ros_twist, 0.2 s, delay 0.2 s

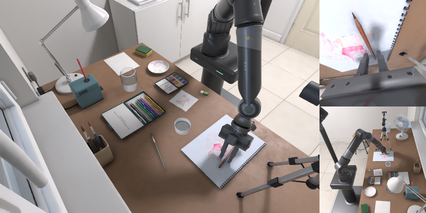R 534 489 24, 48 15 -87, -15 99 9, 26. Camera 962 636 754, -40 -53 -74, -78 63 -3

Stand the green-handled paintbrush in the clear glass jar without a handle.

twist: {linear: {x: 0.006, y: -0.010, z: 0.034}, angular: {x: 0.13, y: 0.17, z: -0.42}}
gripper: {position: 0.026}
